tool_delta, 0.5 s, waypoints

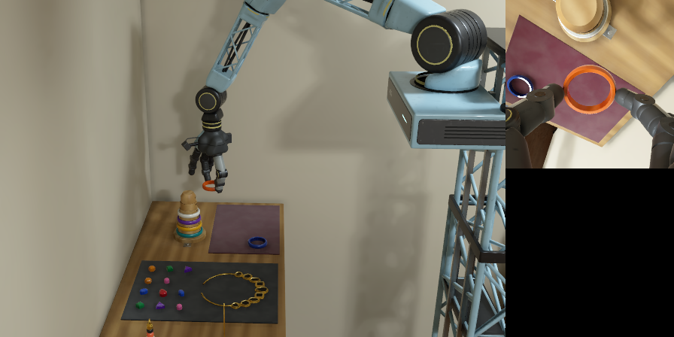R -123 892 2011, 0 100 0, -46 0 89, 60, tips 0 -43 176, 30 104 171, 0 40 178, -30 102 172. Camera 1059, 0 39 92, 100 0 0

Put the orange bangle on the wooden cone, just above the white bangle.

R588485480500500533485t500504499i500501500m500493499r500501500
